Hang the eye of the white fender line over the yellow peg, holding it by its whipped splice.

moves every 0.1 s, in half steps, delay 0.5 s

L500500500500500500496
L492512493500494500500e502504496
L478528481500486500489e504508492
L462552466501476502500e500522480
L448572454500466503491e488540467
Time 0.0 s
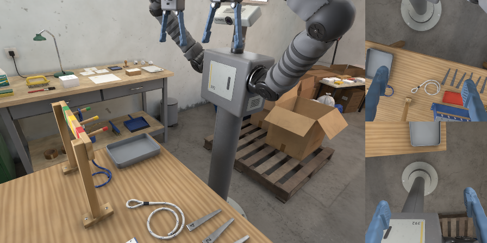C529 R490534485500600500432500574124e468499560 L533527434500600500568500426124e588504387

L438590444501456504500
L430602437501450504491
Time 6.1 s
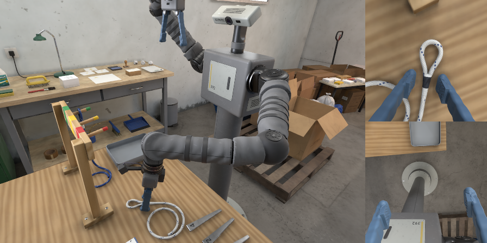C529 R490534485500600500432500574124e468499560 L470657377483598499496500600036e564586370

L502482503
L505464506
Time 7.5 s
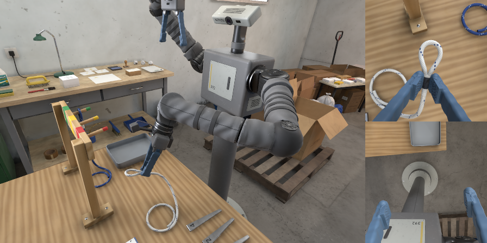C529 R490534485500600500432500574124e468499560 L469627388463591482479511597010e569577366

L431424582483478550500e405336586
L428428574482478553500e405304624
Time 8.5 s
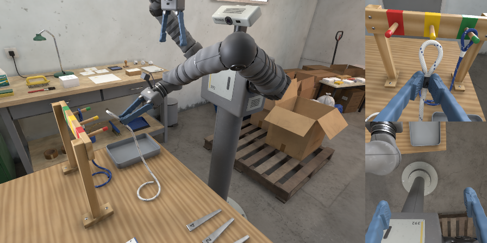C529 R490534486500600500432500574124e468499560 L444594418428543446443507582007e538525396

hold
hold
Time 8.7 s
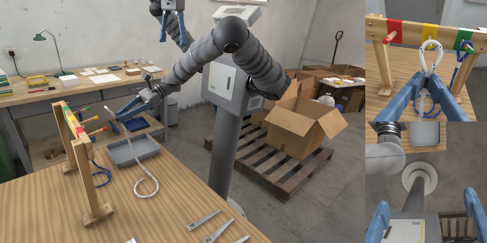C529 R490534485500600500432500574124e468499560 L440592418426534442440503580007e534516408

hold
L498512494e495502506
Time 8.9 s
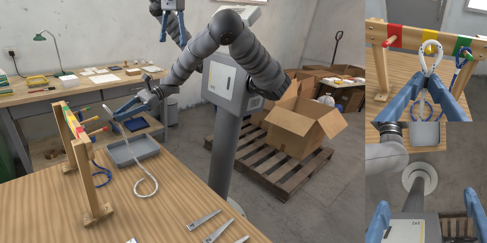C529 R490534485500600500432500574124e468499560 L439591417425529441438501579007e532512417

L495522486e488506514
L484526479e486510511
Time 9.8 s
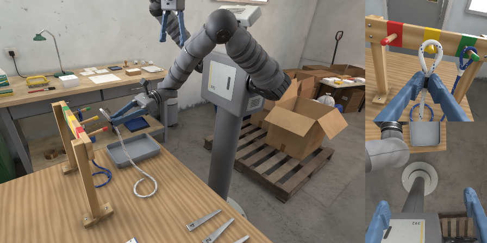C529 R490534486500600500432500574124e468499560 L436594414425528440438500578007e529512422

L476516481e489518498
L486516488e490514503
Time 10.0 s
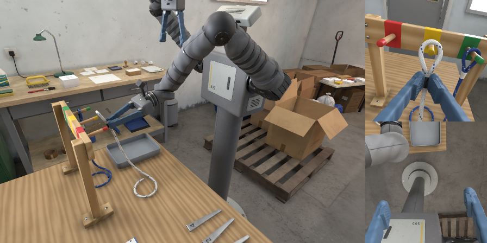C529 R490534485500600500432500574124e468499560 L433595412425528440438500578007e528514421

L494510495
L499506498
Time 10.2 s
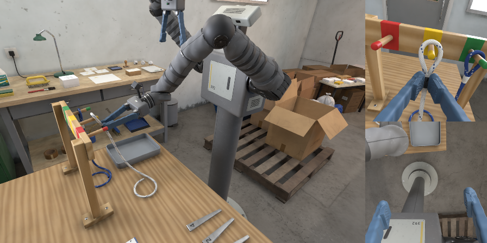C529 R490534485500600500432500574124e468499560 L429596409425528440438500578007e527516420

hold
hold
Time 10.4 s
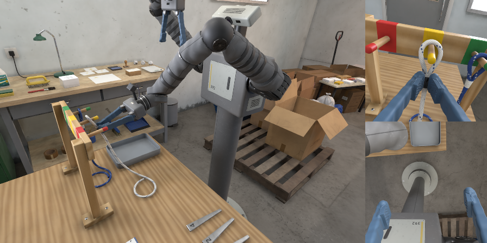C529 R490534485500600500432500574124e468499560 L426597406425528440438500578007e526518419

hold
L500500500500500500540
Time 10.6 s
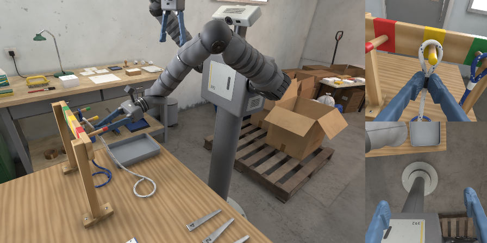C529 R490534485500600500432500574124e468499560 L425599405425528440438500578007e525519419

L500500500500500500540
L500500500500500500540
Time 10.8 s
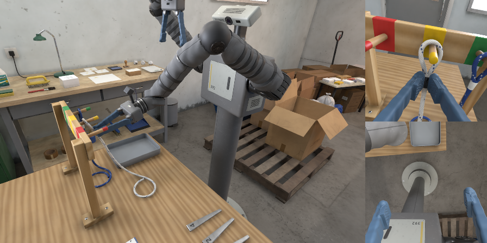C529 R490534485500600500432500574124e468499560 L424599405425528440438500578007e525520419

L500500500500500500540
L500500500500500500536
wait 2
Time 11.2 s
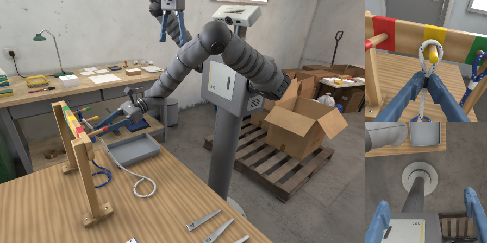C529 R490534485500600500432500574124e468499560 L425599405425528440438500578007e524520419

hold
L506500505
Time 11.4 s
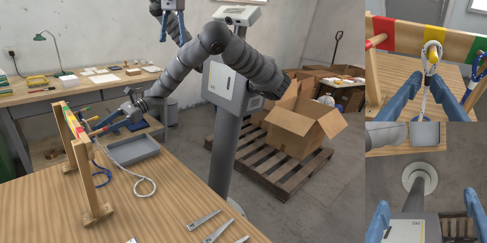C529 R490534485500600500432500574124e468499560 L424599405425528440438500578026e524520419

L518500514
L537496530e507476522
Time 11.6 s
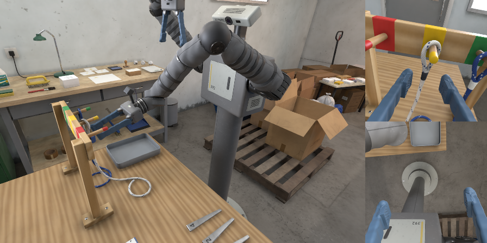C529 R490534485500600500432500574124e468499560 L424599405425528440438500578048e524520419

L556490545e510464533
L569484556e514456539
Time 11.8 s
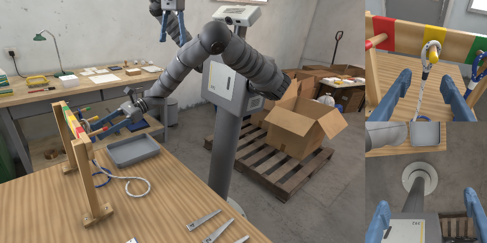C529 R490534485500600500432500574124e468499560 L424599405425528440438500578050e524520419

L573482558
L563480548
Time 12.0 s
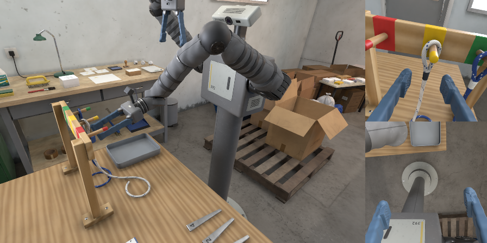C529 R490534485500600500432500574124e468499560 L425599405425528440438500578050e525520419

L548484537
L530488523
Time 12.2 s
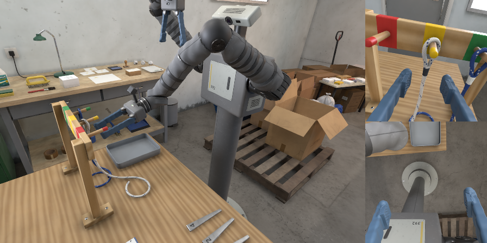C529 R490534485500600500432500574124e468499560 L428599408425528440438500578050e525518420

hold
hold
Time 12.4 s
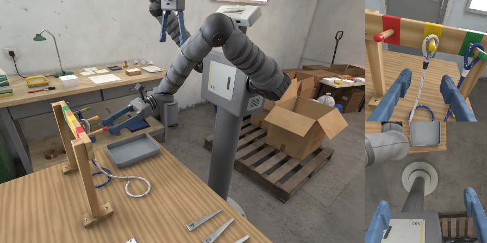C529 R490534486500600500432500574124e468499560 L434598413424528441438500579050e526515423

hold
hold
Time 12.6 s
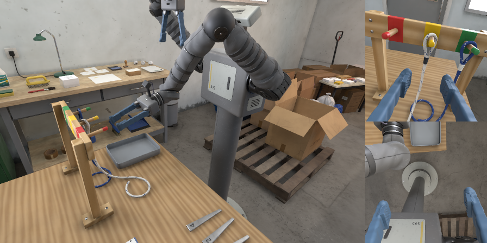C529 R490534485500600500432500574124e468499560 L440596417425528441438500579050e528511426

hold
hold
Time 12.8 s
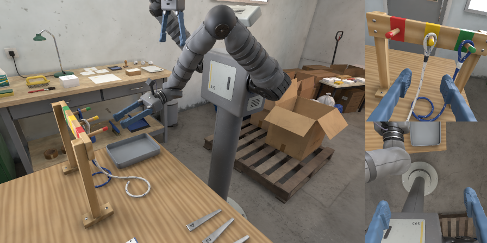C529 R490534485500600500432500574124e468499560 L442595419425528440438500578050e529509427

hold
hold
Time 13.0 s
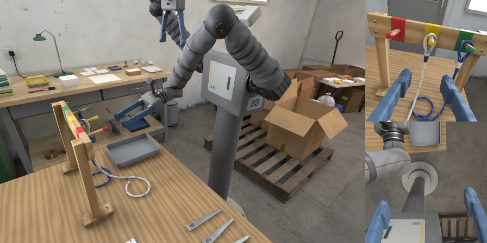C529 R490534485500600500432500574124e468499560 L442595419425528440438500578050e529509427

hold
hold
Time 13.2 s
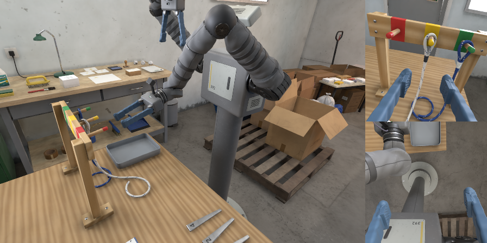C529 R490534485500600500432500574124e468499560 L442595419425528440438500578050e529509428

hold
hold
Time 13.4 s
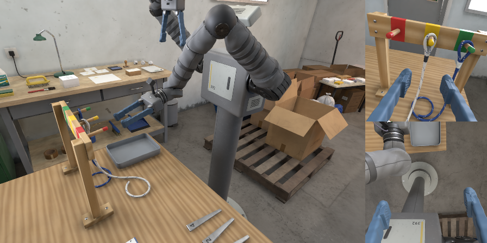C529 R490534485500600500432500574124e468499560 L442595419425528440438500578050e529509428

hold
hold
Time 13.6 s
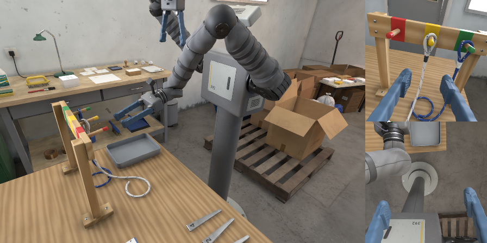C529 R490534485500600500432500574124e468499560 L442595419425528440438500578050e529509428

done
